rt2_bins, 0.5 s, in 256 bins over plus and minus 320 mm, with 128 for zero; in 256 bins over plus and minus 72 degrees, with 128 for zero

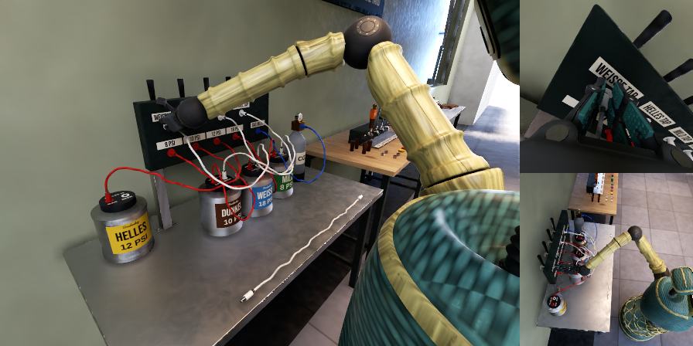R 975 -32 449, 96 -4 -28, 8 -90 43, 14. Base. Camera 81 315 638, 69 -61 -39, -66 -75 0

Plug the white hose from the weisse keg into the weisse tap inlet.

0 132 128 127 129 125 130 254 128 128 128
